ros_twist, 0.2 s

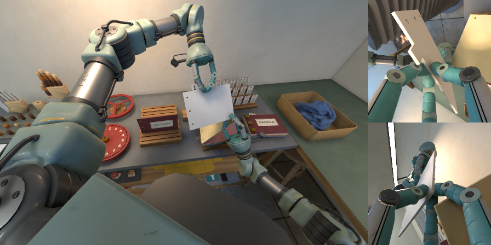R 520 56 221, 30 60 74, 41 62 -67, 1, tips 0 -9 145, 11 4 144, -2 5 144. L 505 168 323, -49 -48 -73, 42 60 -68, 0, tips 0 10 145, 4 -4 145, -5 -4 145. Base. Head 28 48. Camera 97 37 623, 58 31 -75, 46 -89 0

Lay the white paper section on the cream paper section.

right_twist: {linear: {x: 0.000, y: 0.000, z: 0.000}, angular: {x: 0.00, y: 0.00, z: 0.00}}
right_gripper: {position: 0.002}
right_thumb: {thumb_x: 0.000, thumb_y: -0.073, thumb_z: 0.041}
right_index: {index_x: 0.031, index_y: 0.036, index_z: 0.020}
right_middle: {middle_x: -0.030, middle_y: 0.051, middle_z: 0.025}
left_twist: {linear: {x: 0.000, y: 0.000, z: 0.000}, angular: {x: 0.00, y: 0.00, z: 0.00}}
left_gripper: {position: 0.034}
left_thumb: {thumb_x: 0.000, thumb_y: 0.000, thumb_z: 0.000}
left_index: {index_x: 0.000, index_y: 0.000, index_z: 0.000}
left_middle: {middle_x: 0.000, middle_y: 0.000, middle_z: 0.000}
cmd_vel: {linear: {x: 0.000, y: 0.000}, angular: {z: 0.00}}
head: {pan: 0.00, tilt: 0.00}
